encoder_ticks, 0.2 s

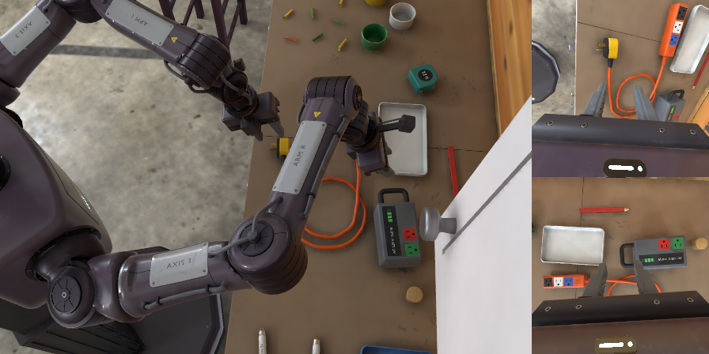R joints -66 146 64 73 -76 -5 -16, 667 -315 1102, 37 -29 -88, -60 -80 0, 40. L joints 105 8 -97 85 -70 1 41, 535 -90 1073, 28 -22 -94, 73 -59 35, 40. Torso joints 779. Camera 217 -558 2073, 22 35 -91, 78 -62 -5
1296,3709,2775,2877,1181,1993,1862,40,3242,2134,940,3017,1253,2065,2512,40,779

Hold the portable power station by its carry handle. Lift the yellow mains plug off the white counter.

1300,3711,2776,2873,1176,1996,1858,40,3246,2132,945,3014,1247,2069,2512,40,758
